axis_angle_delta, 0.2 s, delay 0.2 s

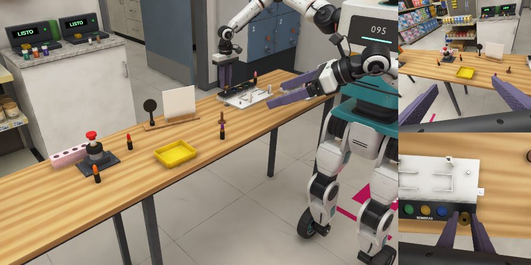R 218 -650 879, 0 0 -100, 100 -9 0, 29. L 574 -57 1130, 32 -80 -50, -93 -37 0, 128. Base. Camera 1302 479 1531, -54 -67 -51, -77 64 -4

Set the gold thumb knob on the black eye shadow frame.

right position: 0.0 0.0 -0.4; rotation: 0.00 0.00 1.00 46.1; gripper: 1.9
left position: 0.0 0.0 0.0
base: 0.0 0.0 0.0
